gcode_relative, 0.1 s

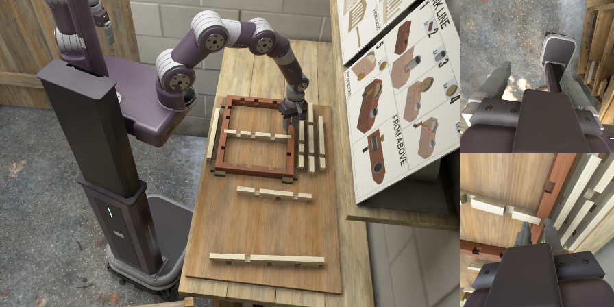R 358 -496 102, -3 -2 -100, 74 -67 -1, 27. L 280 302 301, 0 0 -100, 0 -100 0, 94. Base. Camera -745 -743 1302, 57 26 -78, 44 -90 2

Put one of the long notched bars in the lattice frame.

T1 G91 G1 X6.8 Y-12.8 Z-7.6 A0.3 B-0.6 C-7.7 S27.1
